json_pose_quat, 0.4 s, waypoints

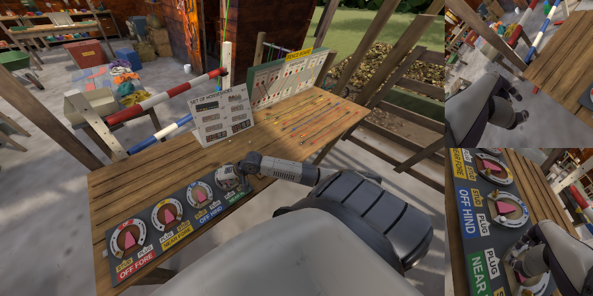R 397 -246 910, 0 -1 -100, 70 71 0, 11, tips 15 29 124, 15 65 126, 7 44 69, -10 40 61, -22 40 56. L 530 399 1197, 0 0 -100, -94 35 0, 10, tips 15 -29 125, 15 -65 125, 7 -43 74, -10 -40 66, -21 -39 59. Base. Camera 115 -44 1573, 55 -37 -75, -55 -83 0
{"right": {"position": [0.397, -0.246, 0.910], "rotation": [0.003, 0.378, 0.926, -0.002], "gripper": 0.011, "thumb": [0.015, 0.029, 0.124], "index": [0.015, 0.065, 0.126], "middle": [0.007, 0.044, 0.069], "ring": [-0.010, 0.040, 0.061], "little": [-0.022, 0.040, 0.056]}, "left": {"position": [0.530, 0.399, 1.197], "rotation": [0.001, 0.571, -0.821, 0.001], "gripper": 0.010, "thumb": [0.015, -0.029, 0.125], "index": [0.015, -0.065, 0.125], "middle": [0.007, -0.043, 0.074], "ring": [-0.010, -0.040, 0.066], "little": [-0.021, -0.039, 0.059]}, "base": [0.000, 0.000, 0.000]}

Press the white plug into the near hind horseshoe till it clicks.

{"right": {"position": [0.397, -0.245, 0.922], "rotation": [-0.001, 0.382, 0.924, -0.001], "thumb": [0.015, 0.028, 0.124], "middle": [0.006, 0.044, 0.072], "ring": [-0.010, 0.040, 0.066], "little": [-0.022, 0.040, 0.058]}, "left": {"rotation": [0.001, 0.570, -0.822, 0.001], "gripper": 0.011, "thumb": [0.016, -0.028, 0.125], "index": [0.015, -0.064, 0.125], "middle": [0.007, -0.043, 0.075], "little": [-0.021, -0.038, 0.058]}, "base": [0.000, 0.001, 0.000]}
